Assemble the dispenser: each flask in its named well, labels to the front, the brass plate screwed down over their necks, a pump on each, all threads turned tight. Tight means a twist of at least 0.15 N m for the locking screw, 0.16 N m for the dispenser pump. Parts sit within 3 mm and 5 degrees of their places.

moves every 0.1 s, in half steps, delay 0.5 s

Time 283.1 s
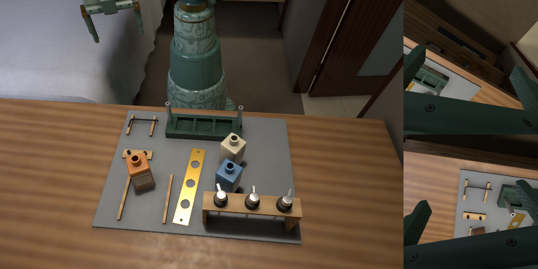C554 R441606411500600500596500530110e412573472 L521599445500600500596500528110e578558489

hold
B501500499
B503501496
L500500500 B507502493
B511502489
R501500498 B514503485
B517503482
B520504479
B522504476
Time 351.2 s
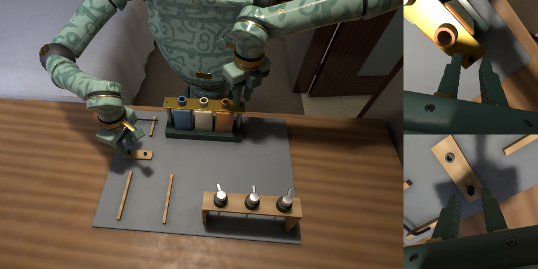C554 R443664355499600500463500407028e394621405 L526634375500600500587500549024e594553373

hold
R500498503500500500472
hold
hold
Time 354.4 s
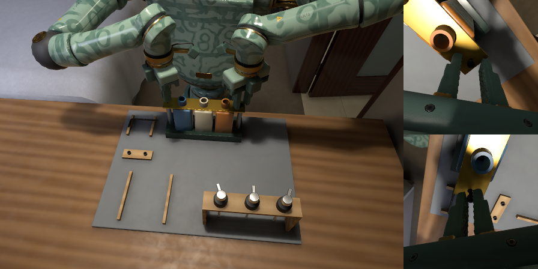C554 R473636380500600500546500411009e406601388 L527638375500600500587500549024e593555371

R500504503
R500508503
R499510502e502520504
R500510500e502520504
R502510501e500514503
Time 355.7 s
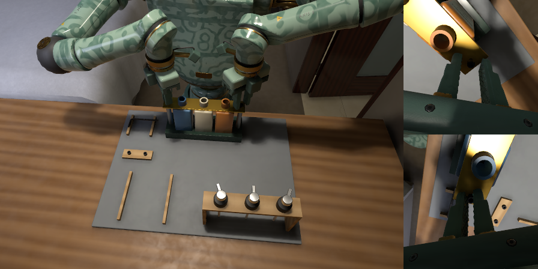C554 R474639380500600500546500411009e406605389 L527638375500600500587500549024e593555371

hold
L502500501500500500476
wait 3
R500500503500508500500 L502500501500508500500
R499500502500544500500 L502500501500544500500
R499500502498584499500 L502500501500584500500
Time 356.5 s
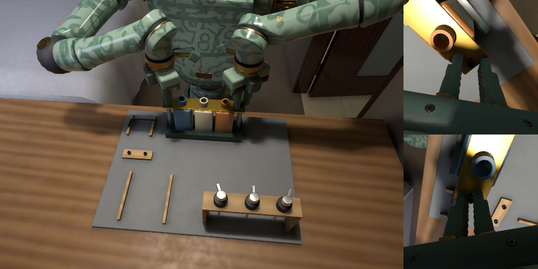C554 R474639380500600500546500411009e406605389 L527638375500600500587500549009e594555371

R499500502498604499500 L500500500500604500500
R499500502501608498500e491462498 L500500500500608500500
R499498502501610498500 L500500500500608500500
R499498502498610499500 L500500500500608500500
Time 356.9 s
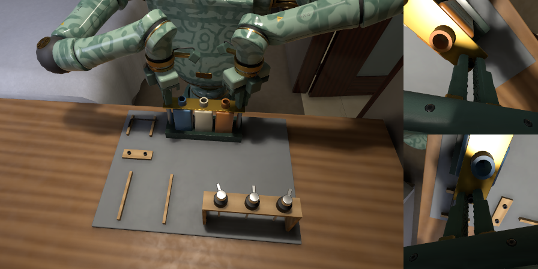C554 R474639380500600500544500410009e406605389 L527638375500600500588500547009e594556371

R500498503498610499500 L500500500500608500500
R500498503500610500500e498462499 L500500500498608499500
R500498503501610498500 L500500500499608502500
R500498503500610497500 L500500500499608502500
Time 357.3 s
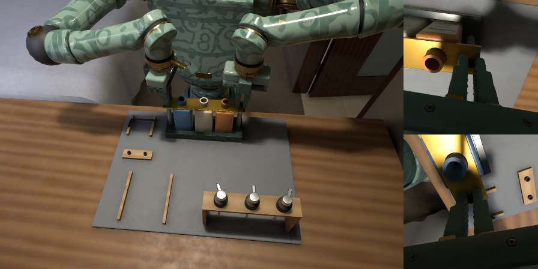C554 R474639380501600500469500405008e404598389 L527638375500600500596500472009e596562370

R500498503498610499500 L500500500500608500500
R500498503500608500500 L500500500498608499500e505538494
R500498503501608498500 L500500500499608502500
R502498504500608497500 L500500500500608500500
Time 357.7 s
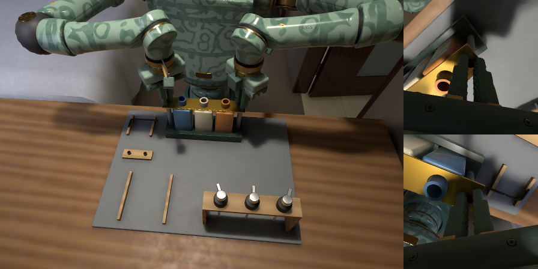C554 R474639380500600500410500456008e403589389 L527638375500600500547500412009e597568368

R503498502498608499500 L502500501500608500500
R503498502500608497500 L502500501499608502500
R502498501500608497500 L502500501499608502500
R502498501500608497500e506470505 L502500501500608500500
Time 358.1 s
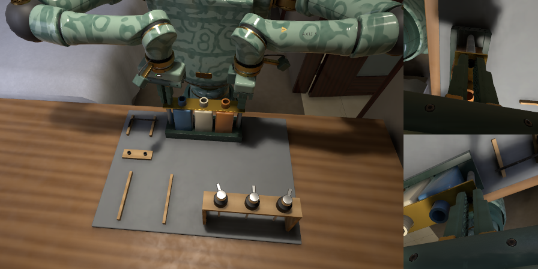C554 R473639380499600500406500533008e403581389 L527638375500600500471500404009e598575367

R503498500498608499500 L502500501500608500500
R503498500497608498500 L502500501500608500500
R503498500497610498500 L502500501500608500500e496540499
R503498500497610498500 L502500501500608500500
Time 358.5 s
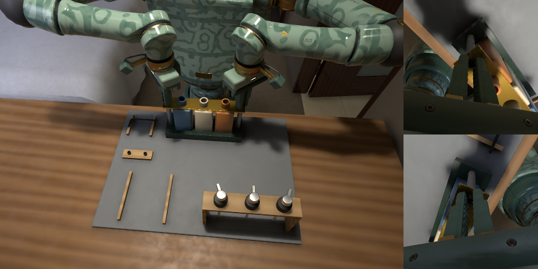C554 R473639380500600500457500590008e404572390 L527638375500600500411500454009e599582367

R502498497498608499500 L502500501500608500500
R502498497497608498500 L502502501500610500500
R502498497497608498500 L502502501500610500500
R501498496497608498500 L502502501500608500500
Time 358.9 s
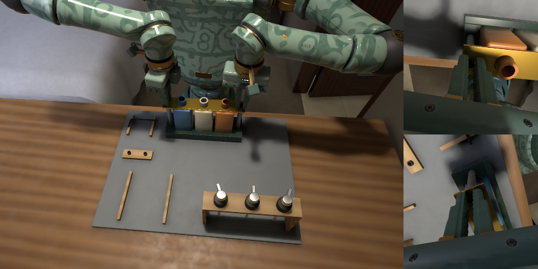C554 R473639381499600500534500594008e405564391 L527638375500600500405500530009e599589367

R501498496497608498500 L502502501500608500500e492540504
R501498496497608498500 L502502501500608500500
R501498496497608498500 L502502501500608500500e495524504
R499498494497602498500 L502502501500600500500
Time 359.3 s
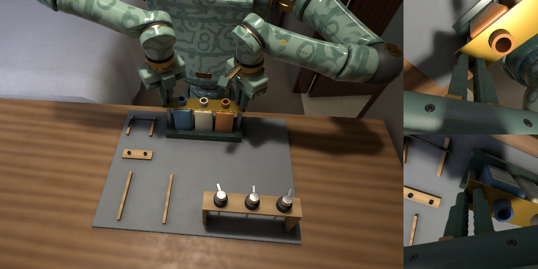C554 R474639381500600501591500542008e409556393 L527638375500600500455500589009e597597367

R499498494497564500500 L502502501500564500500
R498498496499524502500
L502502501501504498500
hold
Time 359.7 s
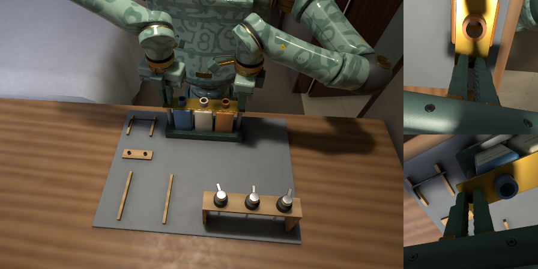C554 R474639381500600501594500465008e414547395 L527638375500600500532500595009e596604367

hold
R500500500500500500500 L500500500500500500500
hold
hold
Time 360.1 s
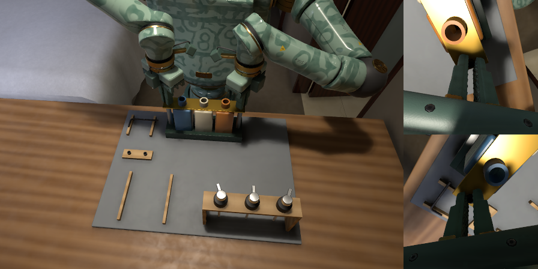C554 R474640381500600501573501432008e418542397 L527638375499600500565500576009e595607368

hold
R500500500500500500514 L500500500500500500513
hold
hold
hold
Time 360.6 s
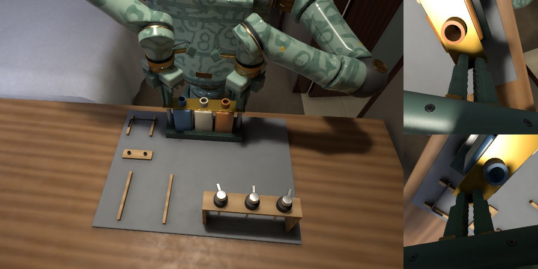C554 R474640381500600501573501431008e418542397 L527638375500600500566500575009e595607368

R500498503500496500500 L500498503500496500500
R500498500499460502500 L502500501500460500500
R500498497499416502500 L502500501500416500500
R498498499500390503500 L500500500500392500500
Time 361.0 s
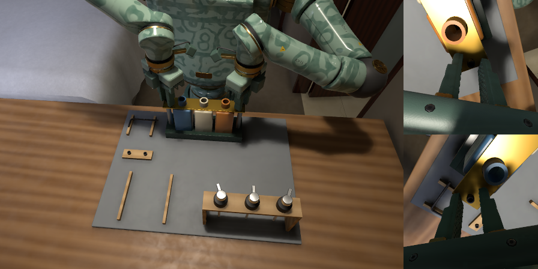C554 R474640381500600501573501431022e418542397 L526638375499600500566500575022e595607368

R498498499500384503500 L499498502500386500500
R500500500500384503500 L500498503500384500500e507464498
R500500503502384501500 L502498501500384500500
R500500503502386501500 L500500500500384500500
R499500502500386503500 L500500500500384500500
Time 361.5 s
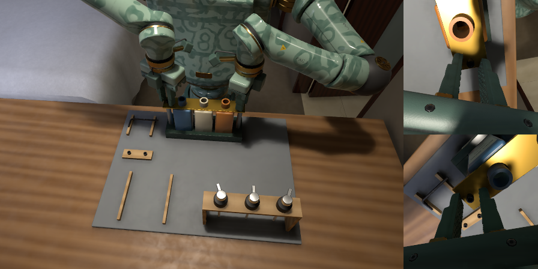C554 R474639381500600501585500447022e415545396 L527638375500600500550500587022e596604367

R500500500500384503500 L499498502500384500500
R502500501500384503500 L500498500500384500500
R502500501500384503500 L500498500500386500500e503470500
R500500503500384503500 L502498501499386502500
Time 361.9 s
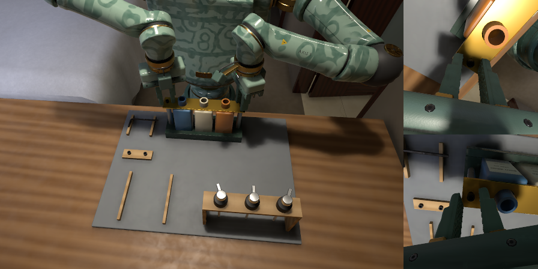C554 R474639380500600500592500538022e409554393 L527638375500600500459500591022e598596367

R499500502500384503500 L500498503499384502500
R500500500502384501500 L499498502500384500500
R502500501502384501500 L499500502502384501500
R502500501500386503500 L500500500502384501500
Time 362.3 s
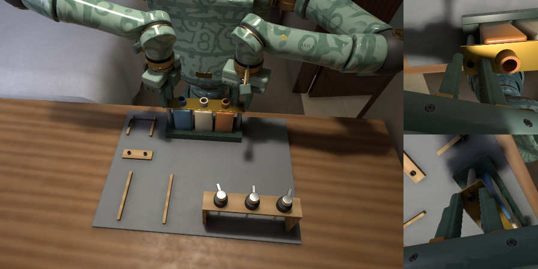C554 R474639380500600500533500594022e406563391 L527638375500600500404500529022e598587366

R500500503500386503500 L502498501500384500500
R500500503500384503500e498548496 L500498503500386500500
R499500502502384501500 L499498502500386500500
R500500500502384501500 L500500500500384500500
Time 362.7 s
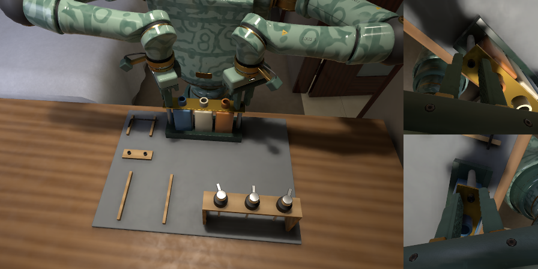C554 R474639380500600500451500587022e403572390 L527638375500600500415500448022e598580367

R502500501502384501500 L500498500500384500500
R500500503502384501500 L500498503502384501500
R500498503499384502500 L499498502502384501500
R502498501500384500500e506546502 L500500500500384500500e492472507
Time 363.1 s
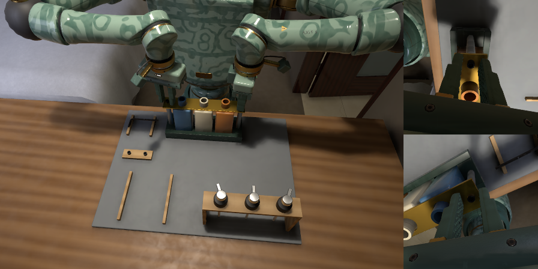C554 R474639380500600500402500521022e403581389 L527638375500600500483500402022e598573368

R502500501502384501500 L500498500500384500500
R500502500502386501500 L500498500500384500500
R499500502500386503500 L499498502500386500500
R499500502499388502500e513544503 L499500502500388500500
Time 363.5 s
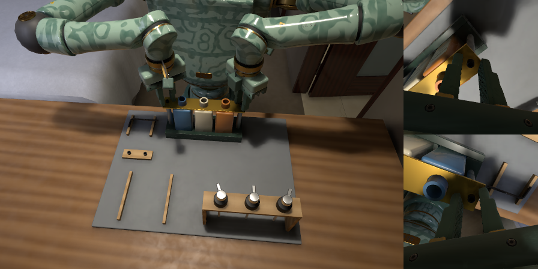C554 R474639380500600500420500440022e403590389 L527638375500600500563500422022e596565369

R502500501500422500500 L500500503499422502500
R502500501500466500500 L502498501499468502500
L502498501500494500500
hold
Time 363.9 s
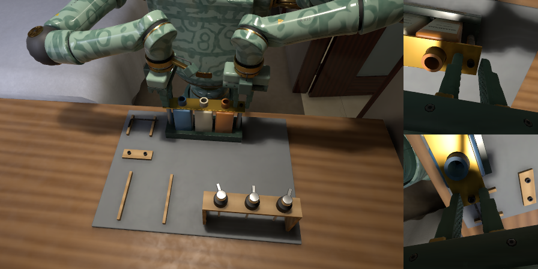C554 R474639380500600500491500400022e404599389 L527638375500600500600500496022e594558370

hold
hold
R498498499502502501478 L500498500500500500478
hold
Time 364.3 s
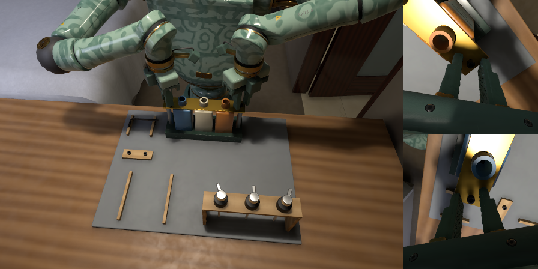C554 R474639380500600500546500411022e406606389 L527638375500600500587500549022e592553372

hold
hold
R499498502498502499500 L499500502500504500500
R499498502498536499500 L499500502500536500500
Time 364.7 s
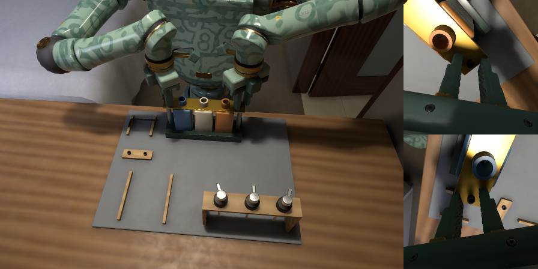C554 R474639380500600500546500411022e406605389 L527638375500600500587500549022e592553372

R499498502500578500500 L499500502500578500500
R500498500500602500500 L500500500500602500500
R500498500498608499500e491462498 L500500500500608500500
R500498500498610499500 L500500500500608500500
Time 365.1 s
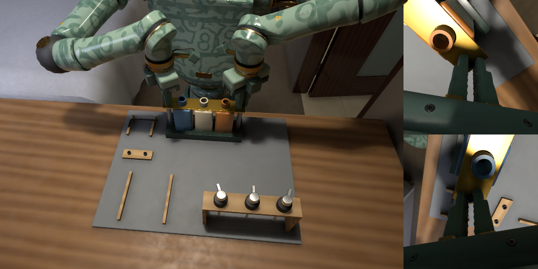C554 R474639380500600500545500411009e406605389 L527638375500600500587500549009e592553372

R500498500498608499500 L500500500500608500500
R498498499498608499500 L500500500500608500500
R498498499498608499500 L500500500500608500500
R498498499498608499500e497464500 L500500500500608500500
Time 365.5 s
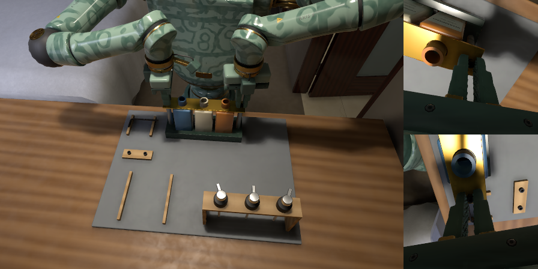C554 R474639380500600500491500400009e404600389 L527638375501600500600499495009e594557371

R498498499498608499500 L500500500500608500500
R498498499498608499500 L499500502500608500500
R498498499498608499500 L499500502500608500500e505540494
R498498499498610499500 L499500502500608500500
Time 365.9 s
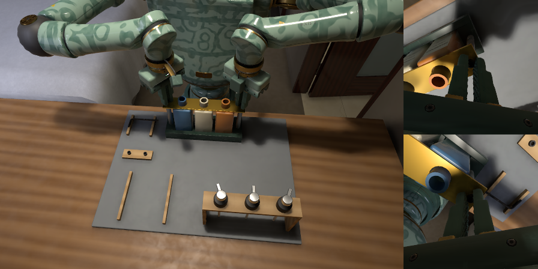C554 R474639380500600500423500436009e403591389 L527638375500600500567500425009e596564369

R498498499498610499500 L499500502500608500500
R498498499498608499500 L499500502500608500500
R498498499498608499500 L499500502500608500500
R498498499498608499500 L499500502500610500500
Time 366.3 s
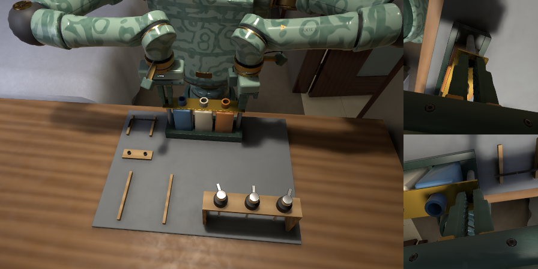C554 R474639380500600500400500510009e402583389 L527638375500600500494500400008e598571368

R498498499498608499500 L499500502500610500500
R498498499498608499500e512466504 L499500502500608500500
R498498499498608499500 L500500503500608500500
R498498496498608499500 L500500503500608500500
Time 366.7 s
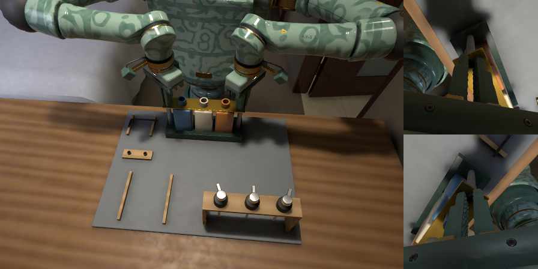C554 R474640380500600500437500578009e403575390 L527638375500600500425500434008e598578367

R498498496498608499500 L500500503500608500500
R498498496497608500500 L500500503500608500500e499542502
R498498496497608500500 L502502501501608498500
R498498496497608500500 L502502501501608498500
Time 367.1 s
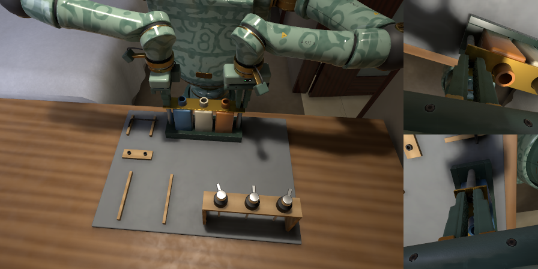C554 R474640381500600500511500599009e404567391 L527638375500600500400500508008e598585366

R498498496498608499500 L502502501501608498500
R498498496498608499500 L502502501500608500500
R498498496497608500500 L502502501500610500500
R498496496497608500500 L502502501501610498500e489542504
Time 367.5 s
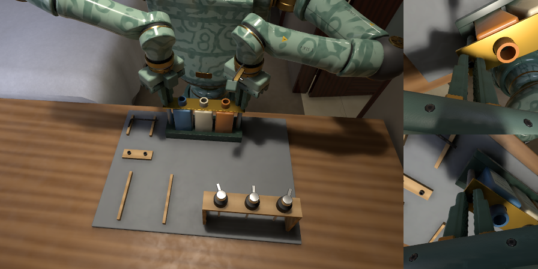C554 R474640381500600501579499562009e407558392 L527638375500600499435500576008e598592366

R498496496496606499500 L502502501501606498500
R498496496497574500500 L502502501500572500500
R498496496497532500500 L502502501500530500500
hold
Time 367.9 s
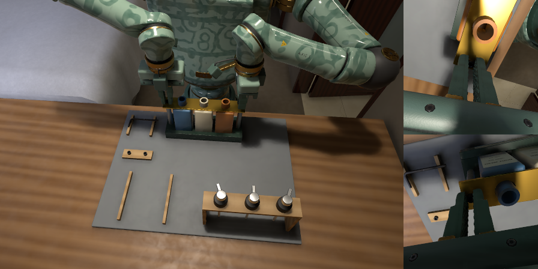C554 R474640381500600501599500488009e412550394 L527638375500600500508500600008e597599367

hold
R500500500500500500500 L500500500500500500500
hold
hold
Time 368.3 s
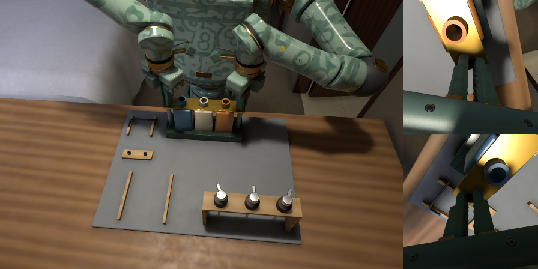C554 R474640381500600501573501432009e418542397 L527638375499600500565501576008e595607368

hold
R500500500500498500513 L500500500500500500514
hold
hold
hold
